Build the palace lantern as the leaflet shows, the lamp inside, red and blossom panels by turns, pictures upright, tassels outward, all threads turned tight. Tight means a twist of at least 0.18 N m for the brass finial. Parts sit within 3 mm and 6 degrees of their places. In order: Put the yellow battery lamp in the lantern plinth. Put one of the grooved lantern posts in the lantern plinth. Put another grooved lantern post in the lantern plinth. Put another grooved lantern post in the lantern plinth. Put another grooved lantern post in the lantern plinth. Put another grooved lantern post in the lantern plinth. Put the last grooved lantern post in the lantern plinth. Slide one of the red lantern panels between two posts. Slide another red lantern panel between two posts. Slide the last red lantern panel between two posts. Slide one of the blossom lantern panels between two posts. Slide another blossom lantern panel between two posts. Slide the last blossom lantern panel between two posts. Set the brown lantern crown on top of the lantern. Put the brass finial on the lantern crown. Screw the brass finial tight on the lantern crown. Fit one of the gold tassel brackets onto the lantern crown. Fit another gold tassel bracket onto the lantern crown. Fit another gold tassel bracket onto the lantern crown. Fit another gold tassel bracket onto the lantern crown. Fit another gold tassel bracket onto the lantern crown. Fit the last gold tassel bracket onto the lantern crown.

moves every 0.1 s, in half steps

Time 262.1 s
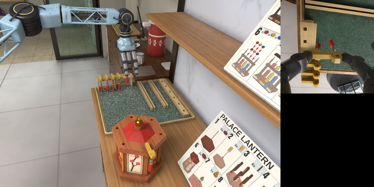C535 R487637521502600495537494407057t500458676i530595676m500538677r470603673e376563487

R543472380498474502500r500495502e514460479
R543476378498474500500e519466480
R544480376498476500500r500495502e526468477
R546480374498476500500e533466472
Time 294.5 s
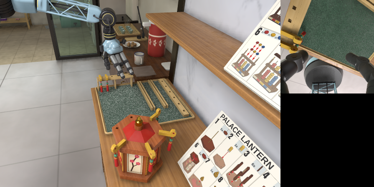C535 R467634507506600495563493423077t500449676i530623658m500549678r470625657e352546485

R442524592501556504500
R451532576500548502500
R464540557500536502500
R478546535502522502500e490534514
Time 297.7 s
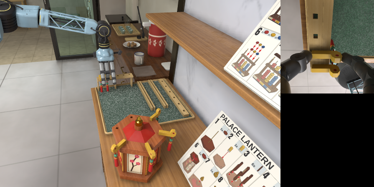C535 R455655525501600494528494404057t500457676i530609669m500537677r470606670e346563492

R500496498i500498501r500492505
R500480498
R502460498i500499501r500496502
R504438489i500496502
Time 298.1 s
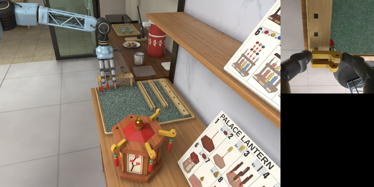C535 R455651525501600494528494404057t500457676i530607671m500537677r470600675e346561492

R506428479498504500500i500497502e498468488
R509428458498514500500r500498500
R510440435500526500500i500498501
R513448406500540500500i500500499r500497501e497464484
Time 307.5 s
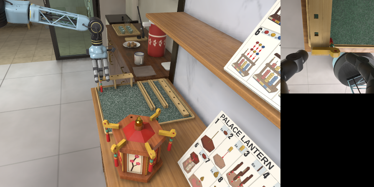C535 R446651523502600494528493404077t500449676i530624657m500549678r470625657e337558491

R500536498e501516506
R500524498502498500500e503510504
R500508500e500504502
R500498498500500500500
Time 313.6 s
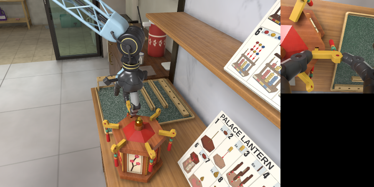C535 R495627415499600506465494594057t500458676i530598675m500538678r470595676e396502421

R500506500
R498506500
R500506500
R500506500
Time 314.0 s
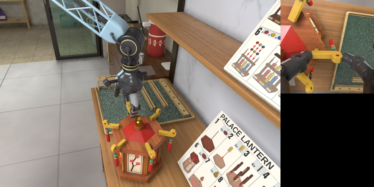C535 R495629416499600506465494594057t500458676i530598675m500538678r470595676e396502421

R500506500
hold
hold
hold
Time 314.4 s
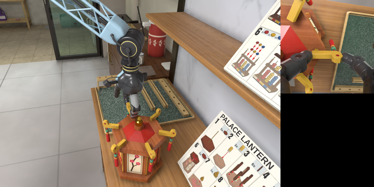C535 R495630416499600506465494594057t500458676i530598675m500538678r470595676e396502422

R500510500e503506508
R500520500e508508511
R500520500e507508507
R500512500e505504503
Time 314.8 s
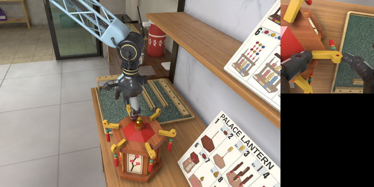C535 R495633416499600506465494594057t500458675i530598675m500538678r470595676e397503423

hold
hold
R500502500t500516497m500477495
R500500500t500499500m500499500
Rm500500501
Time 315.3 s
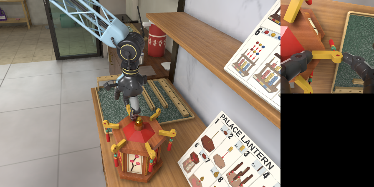C535 R495633416499600506465495594059t500458675i530598675m500540678r470595676e397503423

R500500500t500499500m500499500
Rt500499500m500499500
Rt500499500m500500499
R500500500t500495500i500502499m500504499r500502499
Rt500490500i500514492m500508499r500515492
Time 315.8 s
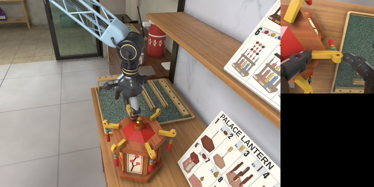C535 R495632416499600506465495594063t500456675i530598675m500542678r470595676e397503423

R500498500t500489501i500516490m500508500r500517491
R500492498t500489500i500515490m500504500r500516490
R500480498t500490500i500513490r500515489
R498464498t500492500i500511491r500512490
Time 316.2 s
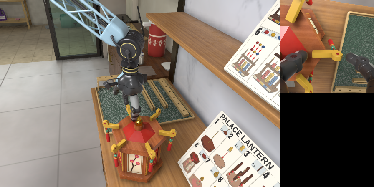C535 R495631415499600505465495594080t500446675i530616664m500549678r470616664e396503422

R492448499500498500500t500501500r500509493
R481438497t500505500i500504496
R458436491500496502500i500502498e447464477
R437438487500496502500
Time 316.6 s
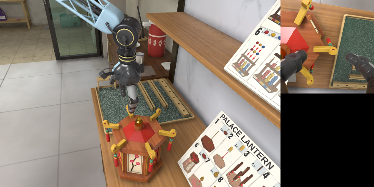C535 R491619415499600506464494593079t500447675i530624657m500549678r470625657e388497418

R421440488
R410442486
R410446488
R419452490500502500500
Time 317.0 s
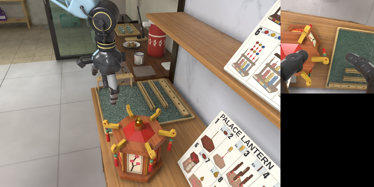C535 R473607412499600506463494593077t500448675i530624657m500549678r470625657e370486406

R438464493498504500500
R454474494498504502500
R475486498
hold
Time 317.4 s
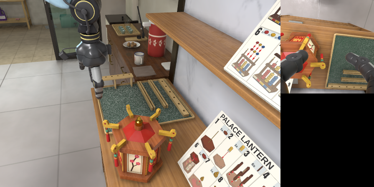C535 R463601411500600506465494593077t500449675i530624657m500549678r470625657e360481395

hold
hold
hold
hold
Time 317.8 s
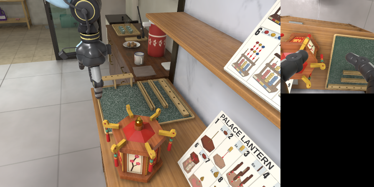C535 R463601411499600506465494593077t500449675i530624657m500549678r470625657e360481395

hold
hold
hold
hold
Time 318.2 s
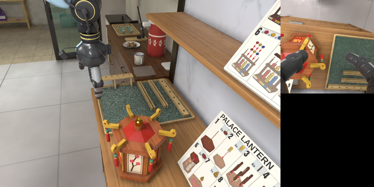C535 R463601411499600506465494593077t500449675i530624657m500549678r470625657e360481395

hold
hold
hold
hold
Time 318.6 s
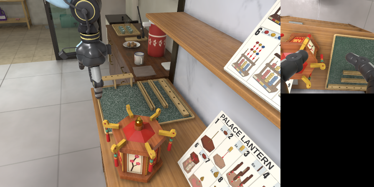C535 R463601411499600506465494593077t500449675i530624657m500549678r470625657e360481395

done
